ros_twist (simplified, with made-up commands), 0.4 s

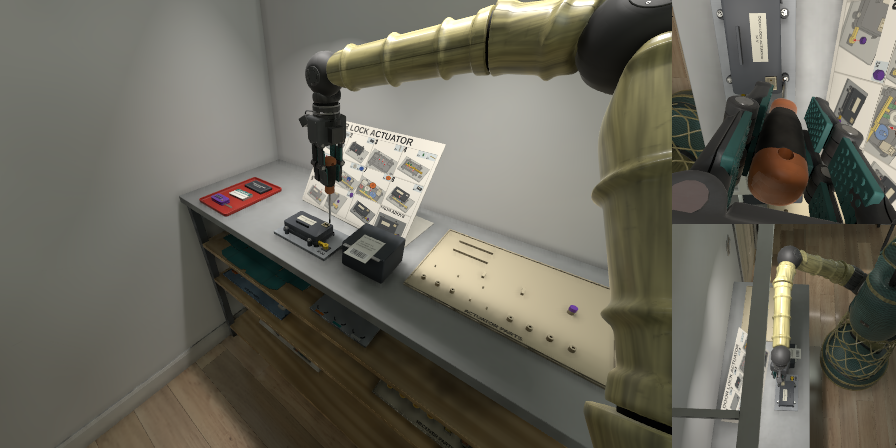R 810 -114 196, 1 -1 -100, 39 -92 1, 30. Base. Camera 137 -16 491, 82 -14 -55, -17 -98 0

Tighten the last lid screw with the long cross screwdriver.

twist: {linear: {x: -0.002, y: -0.006, z: 0.000}, angular: {x: -0.01, y: 0.02, z: 2.04}}
gripper: {position: 0.000}
cmd_vel: {linear: {x: 0.000, y: 0.000}, angular: {z: 0.000}}
